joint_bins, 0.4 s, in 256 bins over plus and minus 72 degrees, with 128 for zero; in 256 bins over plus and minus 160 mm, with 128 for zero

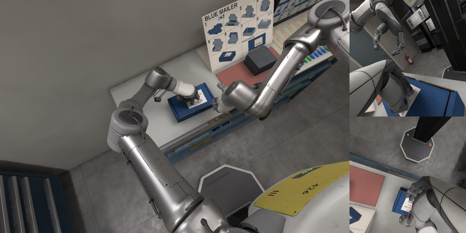R joints 77 38 -94 135 50 -89 -45, 515 -69 1077, 82 -23 -52, -48 21 -85, 49, tips 13 18 134, 24 84 135, 6 84 135, -11 84 131. L joints 74 29 -112 55 -15 67 55, 581 29 958, -16 -20 -97, 59 76 -26, 0, tips 23 -48 87, 19 -51 134, 7 -47 81, -11 -43 71. Torso joints 892. Base. Camera 246 238 1786, 35 -11 -93, -47 -88 -7

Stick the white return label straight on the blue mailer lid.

128 128 128 128 128 128 128 120 128 128 128 128 128 128 128 128 128 128 128 128 127 105 126 92 135 144 128 0 128 128 128 128 127 128 128 128 128 128 128 128 128 128 128 128
